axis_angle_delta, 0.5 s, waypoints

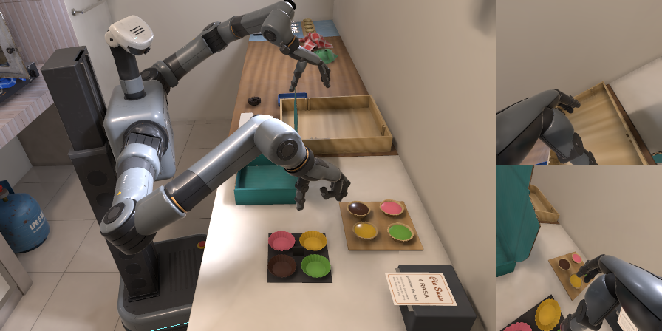R 470 -490 152, 0 0 -100, 99 16 0, 78, tips 17 -1 124, 28 94 125, 6 94 125, -13 40 67. L 606 -24 226, 0 0 -100, -100 0 0, 96, tips 17 13 122, 29 -106 123, 6 -107 125, -18 -107 121. Base. Camera 226 -1103 712, 11 81 -57, 98 -19 -8

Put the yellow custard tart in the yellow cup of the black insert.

right position: 12.4 -1.1 -7.6; rotation: 0.01 -0.14 0.99 10.7; gripper: 7.7; thumb: 0.0 0.1 0.0; index: 0.0 0.0 0.0; middle: 0.0 0.0 0.0; ring: 0.0 0.0 -0.1
left position: 0.0 0.0 0.0; rotation: -0.18 0.95 -0.26 0.1
base: 0.0 0.0 0.0
